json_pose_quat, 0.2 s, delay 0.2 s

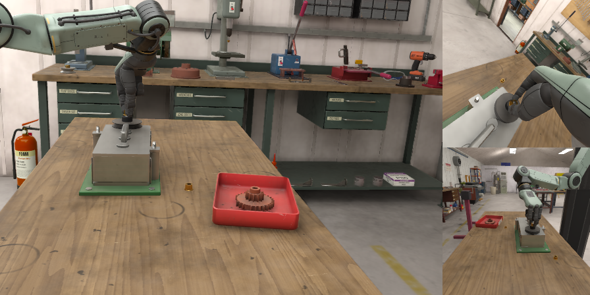R 478 -345 136, 0 0 -100, 80 60 0, 3, tips 19 40 149, 21 72 151, 8 53 89, -13 48 79. Base. Camera -639 -775 364, 95 15 -26, 17 -98 6
{"arm": {"position": [0.478, -0.345, 0.136], "rotation": [0.003, -0.445, -0.896, -0.001], "gripper": 0.003, "thumb": [0.019, 0.040, 0.149], "index": [0.021, 0.072, 0.151], "middle": [0.008, 0.053, 0.089], "ring": [-0.013, 0.048, 0.079]}, "base": [0.000, 0.000, 0.000]}

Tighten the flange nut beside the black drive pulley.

{"arm": {"rotation": [0.000, -0.703, -0.711, -0.001], "gripper": 0.000, "thumb": [0.021, 0.053, 0.145], "index": [0.023, 0.059, 0.146], "middle": [0.008, 0.053, 0.082], "ring": [-0.013, 0.049, 0.074]}}
